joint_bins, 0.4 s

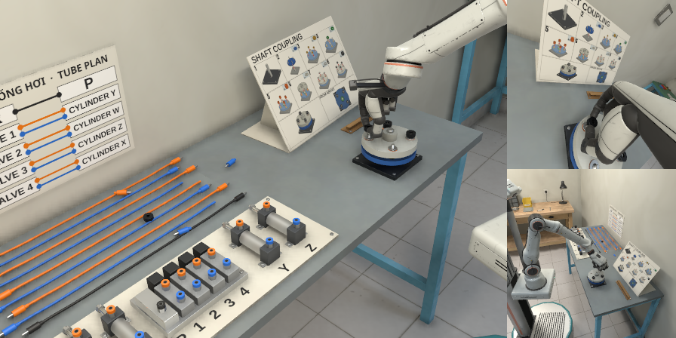R joints -21 10 121 -62 37 77, 598 128 95, 0 1 -100, 92 -40 0, 9, tips 24 45 154, 25 86 157, 9 64 89, -15 60 79, -31 59 72. Torso joints 516. Base. Camera -410 1036 880, 73 -39 -56, -50 -87 -4

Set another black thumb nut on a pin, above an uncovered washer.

128 127 129 128 128 128 0 128 128 128 128 128 128 128 128 128 128 128 128 128 128 128 128 128 128 128
